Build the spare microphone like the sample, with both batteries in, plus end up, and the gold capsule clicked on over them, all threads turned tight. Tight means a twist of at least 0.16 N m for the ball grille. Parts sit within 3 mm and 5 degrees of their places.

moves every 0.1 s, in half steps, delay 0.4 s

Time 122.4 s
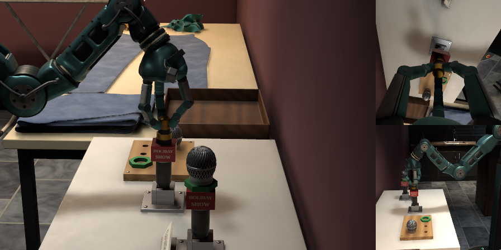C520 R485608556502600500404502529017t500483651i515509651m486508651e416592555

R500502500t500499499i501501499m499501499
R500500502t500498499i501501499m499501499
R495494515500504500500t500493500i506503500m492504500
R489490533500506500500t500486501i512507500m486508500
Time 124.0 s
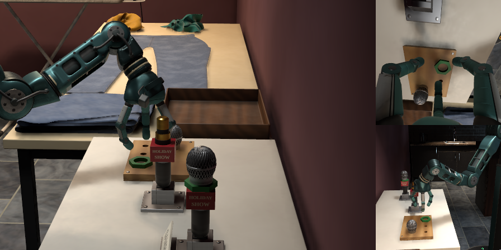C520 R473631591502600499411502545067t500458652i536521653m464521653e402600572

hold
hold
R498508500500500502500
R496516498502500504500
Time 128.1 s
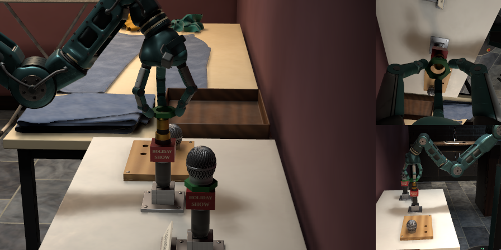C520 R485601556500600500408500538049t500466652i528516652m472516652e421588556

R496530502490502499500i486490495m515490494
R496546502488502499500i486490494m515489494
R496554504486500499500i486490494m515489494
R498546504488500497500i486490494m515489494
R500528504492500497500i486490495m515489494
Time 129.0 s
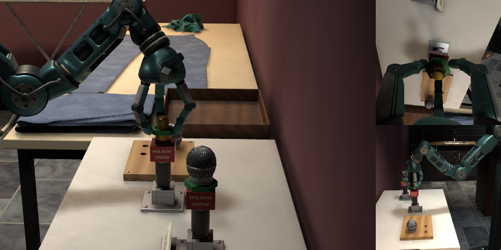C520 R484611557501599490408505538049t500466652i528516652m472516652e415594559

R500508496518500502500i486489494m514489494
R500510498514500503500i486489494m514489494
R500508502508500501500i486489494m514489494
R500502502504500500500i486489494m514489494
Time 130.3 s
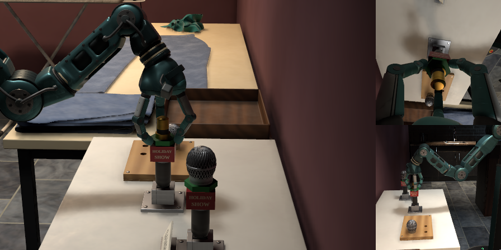C520 R484615556500600500408500538050t500466652i528516652m472516652e414595556

R500486504t500497500i503502500m497502500
R501472510t500498500m497502500
R502472538500496500500i502501500
R504484582500492500500t500499500
R506500614500490500500i501501500m499501500
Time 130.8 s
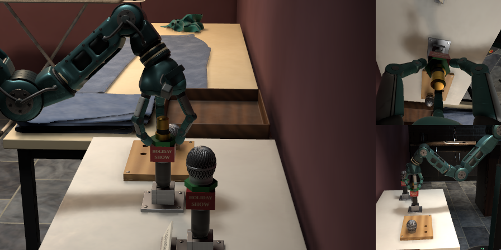C520 R484615556500600500408500538055t500463652i531518652m470518652e414595556

R505506626500488500500
R505512624500488500500
R507520622500488500500
R506528620500488500500
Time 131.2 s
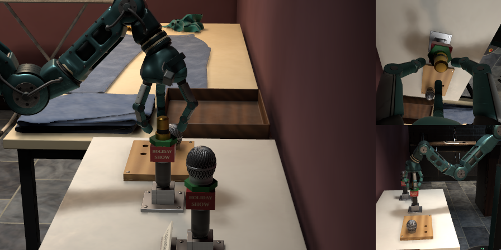C520 R485611565500600500406500535061t500461652i533519652m466519652e416592560

R506536620502488500500
R506540618502490500500
R506544614502490498500
R503544592502492498500
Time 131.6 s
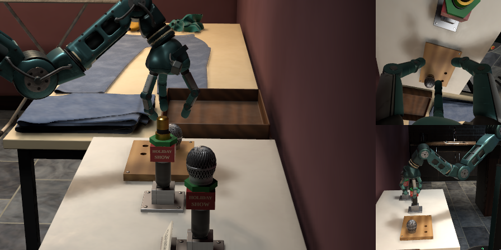C520 R486613592500600500404500527063t500460652i534520652m466520652e416588574

R502542562502494498500
R503528532
R501512510
R500502500500500500500
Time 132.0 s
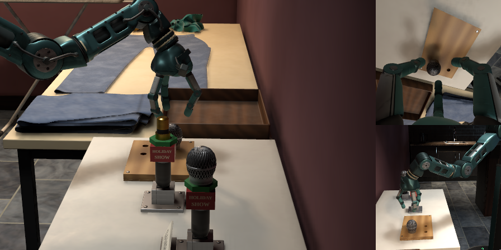C520 R487622617499600500402499519063t500460652i534520652m466520652e416580586

hold
hold
hold
R502516500
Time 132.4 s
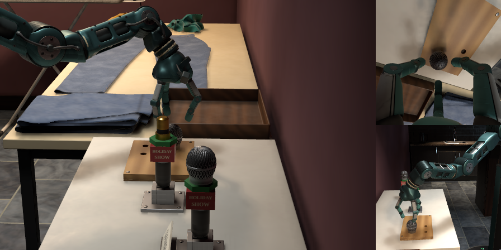C520 R488628626500600500401500516063t500460652i534520652m466520652e417576590

R500530500
R500540498
R500542500
R500540500
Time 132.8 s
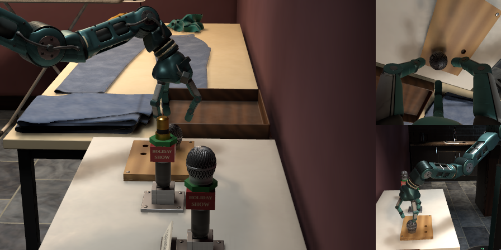C520 R488628626500600500401500516063t500460652i534520652m466520652e417576591

R500534500
R500520500
hold
hold
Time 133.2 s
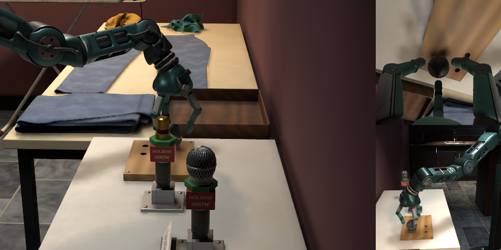C520 R488637626500600500401500516063t500460652i534520652m466520652e417576590

hold
Rt500503500i498499500m502499500
Rt500505500i496498500m504498500
Rt500505500m504498500
Rt500505500i496498500m504498500
Rt500505500i496498500m504498500
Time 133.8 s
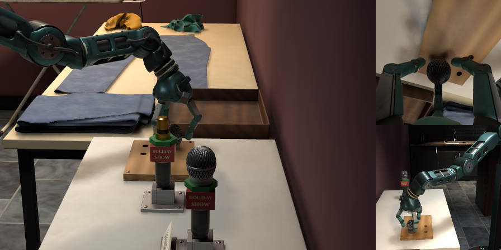C520 R488640626500600500401500516063t500460652i534520652m466520652e417576591

Rt500505500i496498500m504498500
Rt500505500i496498500m504498500
Rt500502499i498499499m502499499
Rt500506498i492495497m508495497
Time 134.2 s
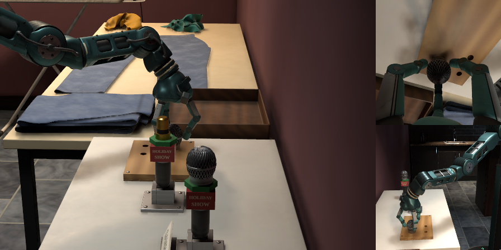C520 R488640626500600500401500516052t500467652i530517652m470517652e417576591

Rt500510496i486492495m514492495
Rt500512496i485491494m516491494
hold
hold
R500498500
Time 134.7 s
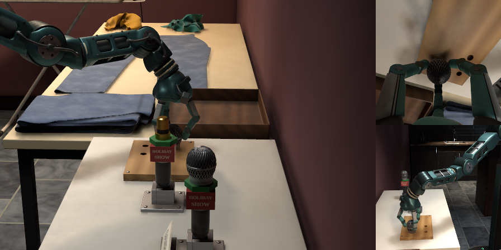C520 R488640626500600500401500516047t500469653i528516652m472516653e417576591

R500490500e498492498
R500476500e498478498
R500464500e500466498
R500456500e498464498
R500452500e498466498
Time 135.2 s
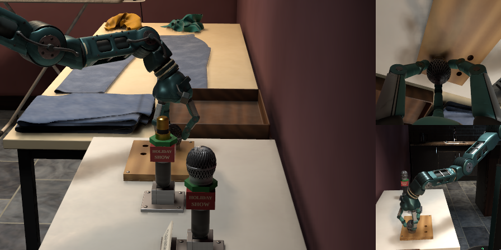C520 R488640626500600500401500516045t500470652i527516652m473516652e417576591

R500458500e498466498
R500464498e500464498
R500466500e500462498
R500464500e500462500
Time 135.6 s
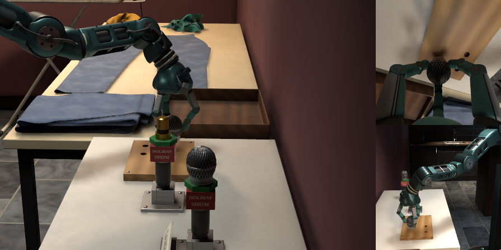C520 R488633626500600500401500516045t500470652i527516652m473516652e417570591

R498464500e500464500
R500460500e498464498
R500464500e500464498
R500466500e500464498
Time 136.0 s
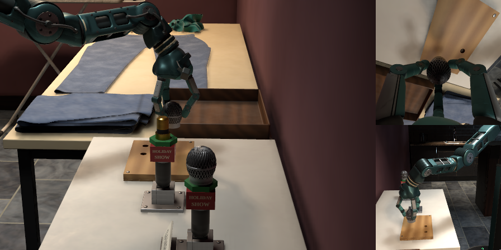C520 R488625626500600500401500516045t500470652i527516652m473516652e417562590

R500466500e500464498
R500464500e500464498
R500462500e500464498
R500464498e500464498
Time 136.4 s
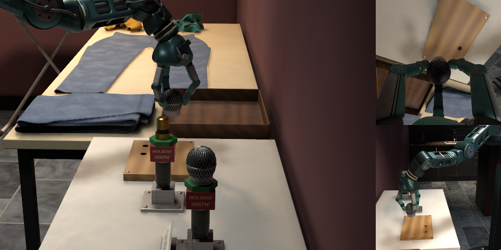C520 R488617626500600500401500516045t500470652i527516652m473516652e417554590

R500462498e500464498
R500464500e500462498
R500462500e500462500
R500462500e500462500
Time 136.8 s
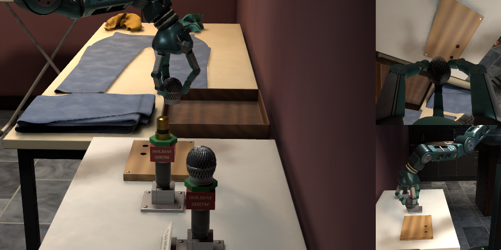C520 R488609626500600500401500516045t500470652i527516652m473516652e417547591

R500466500e500462500
R500474500e500462500
R500484500e500472500
Re498486500
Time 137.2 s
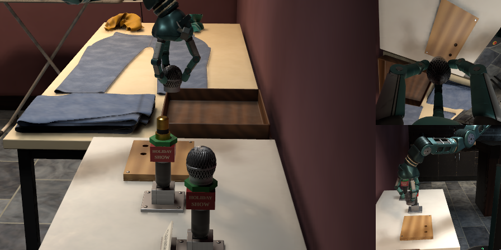C520 R488601626500600500401500516045t500470652i527516652m473516652e417539590

hold
hold
hold
hold
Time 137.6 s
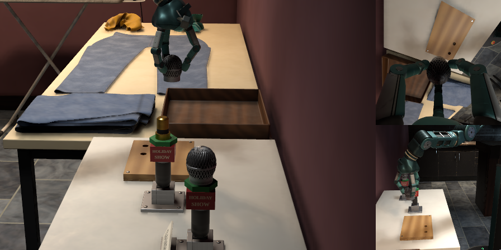C520 R488595626500600500401500516045t500470652i527516652m473516652e417531591

R498494482
R498490460
R497492428
R496494404
R495496388500498500500
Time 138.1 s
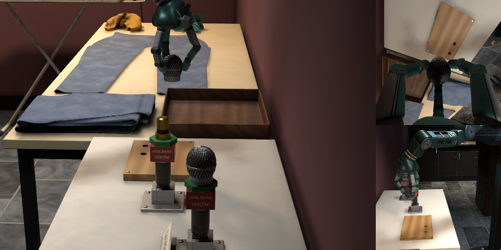C520 R488595626500600500401500516045t500470652i527516652m473516652e417531591

R496498384
R496500384
R496498386
R494498386
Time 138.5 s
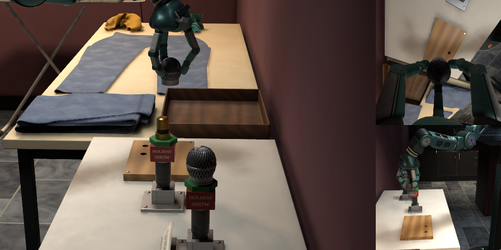C520 R487594612500600500401500516045t500470652i527516652m473516652e413542581

R494500386
R495500388
R497500394500498500500
R498504420
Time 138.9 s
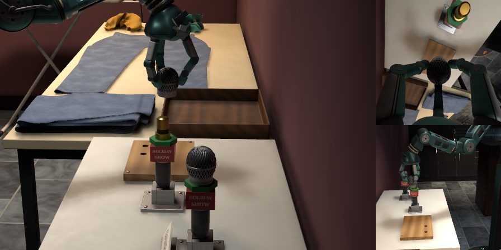C520 R486594584500600500401500515045t500470652i527516652m473516652e408552567

R497506448
R500504476
hold
R500500502
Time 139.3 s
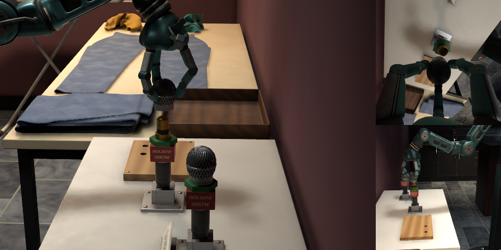C520 R485594561500600500401500515045t500470652i527516652m473516652e405556556

hold
hold
R500506500
R500514500
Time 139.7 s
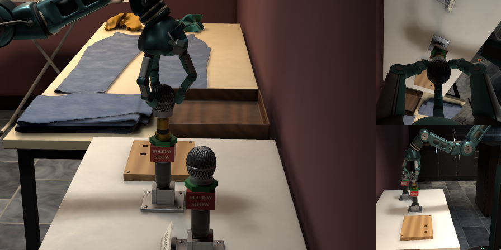C520 R485595556500600500401500514045t500470652i527516652m473516652e405557553

R500530500
R500540500
R500538500
R500526500500506500500
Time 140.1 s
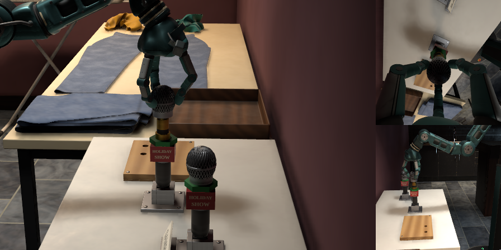C520 R485596556500600500401500514045t500470652i527516652m473516652e404557553

R500516500500532500500
R500512500500560500500
R500508500500574500500
R500506500500576500500
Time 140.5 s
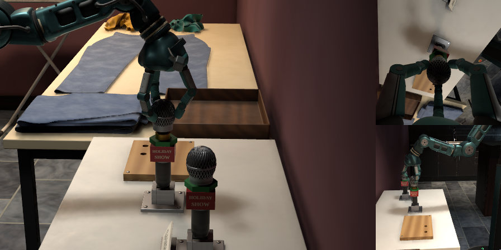C520 R485602556500600500401500514045t500470652i527516652m473516652e403558552

R500502500500578500500
R500502500498576500500
R500500502498576500500
R500502502500578500500
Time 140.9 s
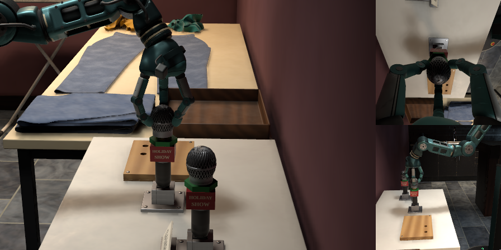C520 R485606556500600501413499549045t500470652i527516652m473516652e405557555

R500502502500578500500
R500502500500576500500
R500502500500576500500
R500502500500572500500
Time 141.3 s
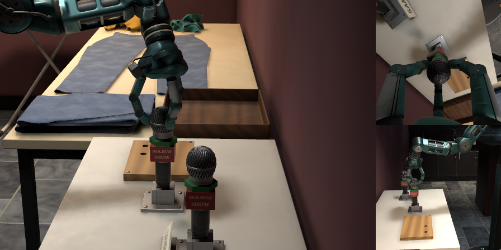C520 R485606556500600500453500588045t500470652i527516652m473516652e412551559

R500502500500546500500
Ri487491495m514491494
hold
hold
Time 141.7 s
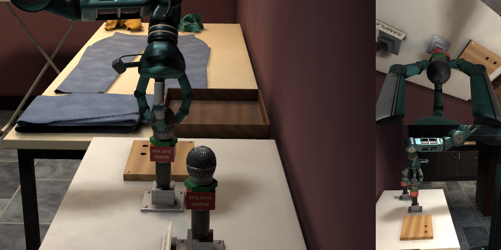C520 R484607556500600500515500599045t500470652i527516652m473516652e422541561

R500500502t500506498i493495498m507495498
R502500502t500501500i499500500m500500501
R502500502500496500500t500499500i501500500m499500500
R500500502502490500500t500498500i501501500m499501500
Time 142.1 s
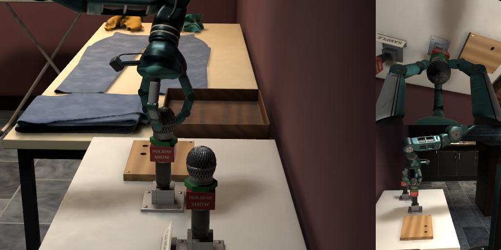C520 R484607556500600500528500596045t500470652i527516652m473516652e426536561

R500502500506466499500t500498500i501501500m498501500
R502500498510438499500t500498500i502501500m498501500
R500500498512416501500t500496500i503502500m497502500
R500500498512402501500
R500500498510396503500t500499500i501500500
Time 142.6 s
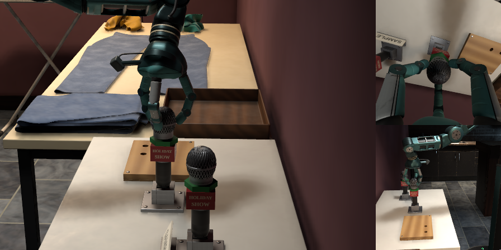C520 R485606556500600500525500597049t500468652i529517652m471517653e425537561

R502500498509396505500t500499500
R502500500504396504500
R502500500502398500500i501500500
R500500500500408500500
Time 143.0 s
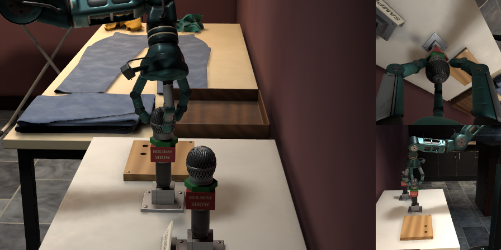C520 R485607556497600508468491594056t500464653i531518652m469518653e416548558

R500500500500424500500
R500500500500454500500
hold
R500500500500498500500
